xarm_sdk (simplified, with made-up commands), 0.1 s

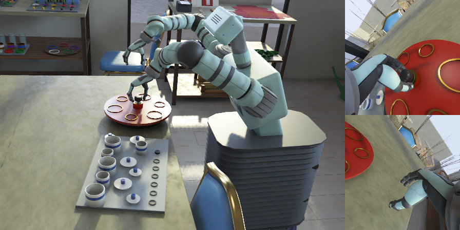R 558 -334 150, 0 0 -100, 100 9 0, 57, tips 13 4 105, 17 74 105, 3 74 105. L 557 -72 89, -1 -1 -100, -98 -22 1, 39, tips 13 -14 104, 17 -65 106, 3 -65 106. Base. Camera 676 1303 765, -17 -86 -48, -99 16 7
right.set_servo_cartesian([558.0, -333.6, 150.4, 180.0, 0.0, 95.1])
right.set_gripper_position(603)
right.move_thumb(13.2, 4.3, 104.5)
right.move_index(17.5, 74.3, 105.4)
right.move_middle(3.1, 73.8, 105.0)
left.set_servo_cartesian([557.5, -72.0, 89.3, 179.6, -0.3, -77.4])
left.set_gripper_position(408)
left.move_thumb(12.8, -13.5, 104.4)
left.move_index(17.4, -64.6, 105.6)
left.move_middle(3.1, -65.0, 105.6)
base.move(0.0, 0.0, 0.0)

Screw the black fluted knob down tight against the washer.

right.set_servo_cartesian([557.9, -333.3, 150.5, 179.9, 0.0, 95.1])
right.set_gripper_position(605)
right.move_thumb(13.2, 3.6, 104.5)
right.move_index(17.4, 74.1, 105.4)
right.move_middle(3.1, 74.1, 105.0)
left.set_servo_cartesian([557.1, -72.5, 89.7, 179.7, 0.3, -52.9])
left.set_gripper_position(386)
left.move_thumb(12.8, -14.5, 104.4)
left.move_index(17.4, -62.6, 105.6)
left.move_middle(3.1, -63.0, 105.6)
